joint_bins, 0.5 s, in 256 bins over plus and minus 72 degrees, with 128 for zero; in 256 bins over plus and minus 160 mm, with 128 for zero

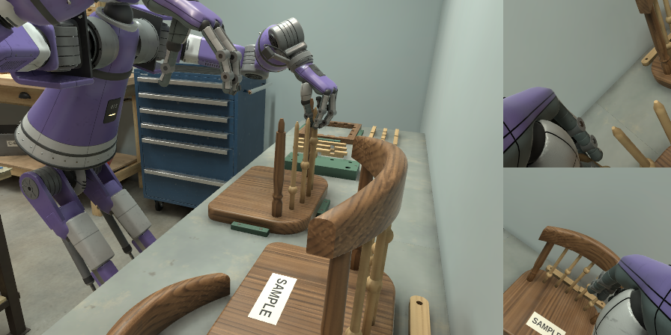R joints 116 75 -57 111 -101 90 -146, 487 -337 368, 0 0 -100, 100 -1 0, 96, tips 15 -12 123, 21 106 124, 4 106 125, -13 107 122. L joints 102 30 -65 97 53 -82 43, 596 55 232, 0 0 -100, -96 28 0, 3, tips 15 -36 125, 24 -53 126, 7 -57 126, -10 -40 66. Torso joints 417. Base. Camera 761 -858 448, -31 88 -35, 94 34 2

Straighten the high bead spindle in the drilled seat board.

128 128 128 128 128 128 128 255 128 128 128 128 128 128 128 128 128 128 128 128 128 128 128 128 128 128 128 0 128 123 126 128 128 127 127 132 127 128 128 124 128 128 128 128
